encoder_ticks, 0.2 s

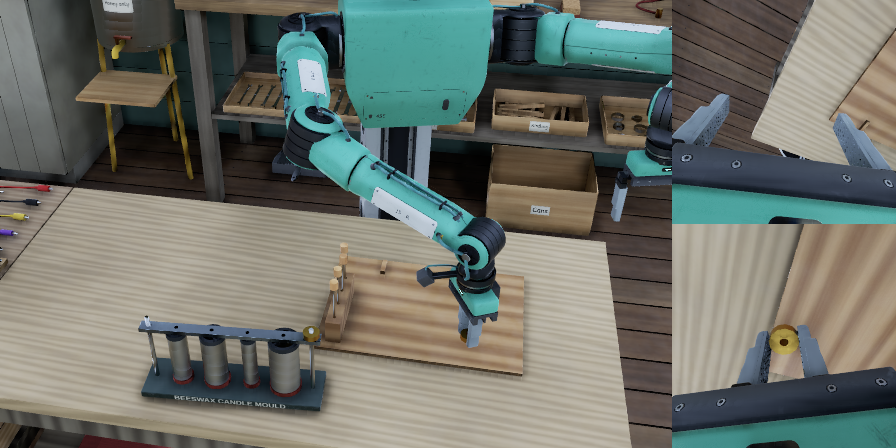R joints 89 3 -105 54 98 -77 129, 721 18 863, 1 0 -100, -98 -20 -1, 28. L joints 102 54 -92 91 97 -97 37, 623 357 1048, 0 0 -100, 0 -100 0, 110. Torso joints 600. Camera 1808 -307 1923, -81 6 -59, 8 100 -1
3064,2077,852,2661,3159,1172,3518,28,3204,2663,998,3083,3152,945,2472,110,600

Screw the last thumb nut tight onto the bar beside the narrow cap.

3090,2161,857,2742,3165,1160,3408,0,3203,2664,997,3084,3151,947,2472,110,602
